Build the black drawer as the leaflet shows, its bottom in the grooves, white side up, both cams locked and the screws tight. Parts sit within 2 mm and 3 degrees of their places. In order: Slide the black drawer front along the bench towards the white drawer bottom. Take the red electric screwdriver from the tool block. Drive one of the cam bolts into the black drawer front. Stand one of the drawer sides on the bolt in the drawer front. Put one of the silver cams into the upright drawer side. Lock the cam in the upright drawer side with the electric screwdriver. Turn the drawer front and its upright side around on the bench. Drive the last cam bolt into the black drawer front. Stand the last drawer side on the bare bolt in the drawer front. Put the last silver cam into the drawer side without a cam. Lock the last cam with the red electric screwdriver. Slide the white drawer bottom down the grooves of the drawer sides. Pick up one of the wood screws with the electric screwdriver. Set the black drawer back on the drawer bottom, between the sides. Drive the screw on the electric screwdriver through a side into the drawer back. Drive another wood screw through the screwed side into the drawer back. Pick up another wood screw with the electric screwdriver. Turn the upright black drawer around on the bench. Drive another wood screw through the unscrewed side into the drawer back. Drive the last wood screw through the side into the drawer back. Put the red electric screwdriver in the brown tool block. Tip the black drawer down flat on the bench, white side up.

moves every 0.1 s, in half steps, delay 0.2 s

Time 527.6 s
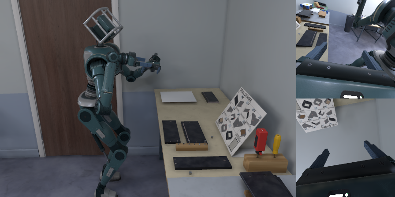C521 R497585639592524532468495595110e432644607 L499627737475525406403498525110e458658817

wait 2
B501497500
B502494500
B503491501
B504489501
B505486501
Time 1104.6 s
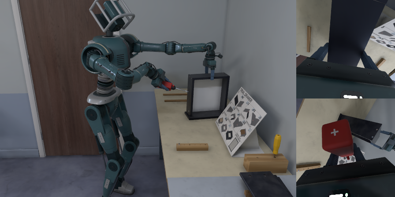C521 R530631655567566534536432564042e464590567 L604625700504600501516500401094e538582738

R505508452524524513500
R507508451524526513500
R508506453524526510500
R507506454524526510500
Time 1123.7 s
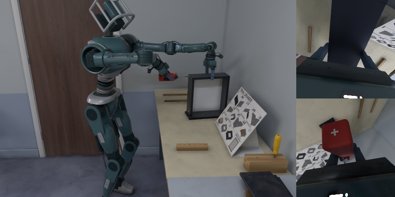C521 R537625694564569534486467593042e493569603 L604625700503600501515501401094e538582737

hold
R524496500
hold
hold
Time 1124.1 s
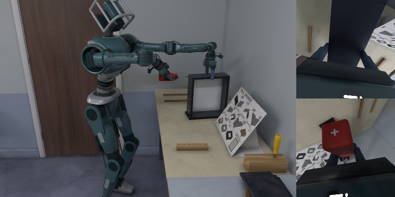C521 R538626694564569534486467593042e493569603 L604625700503600501515501401094e538582737

hold
hold
R524498500
hold
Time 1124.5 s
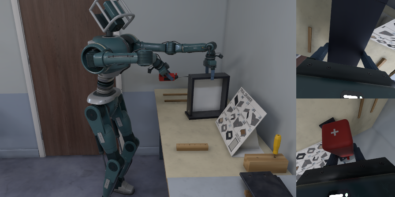C521 R538625694564569534486467593042e493569603 L604625700503600501515501401094e538582737

hold
R524496500
hold
R524496500
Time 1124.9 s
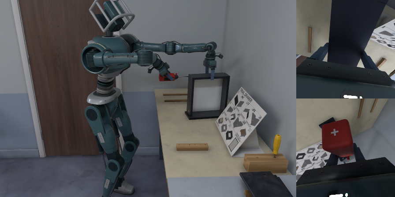C521 R538626694564569534486467593042e493569603 L605625700503600501515501401094e538582737

hold
R524498500
hold
R526498499
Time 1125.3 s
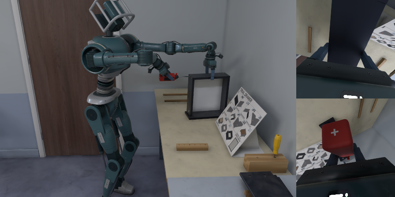C521 R538625694564569534486467594042e493569603 L605625700503600501515501401094e538582737

hold
hold
R527496500
hold
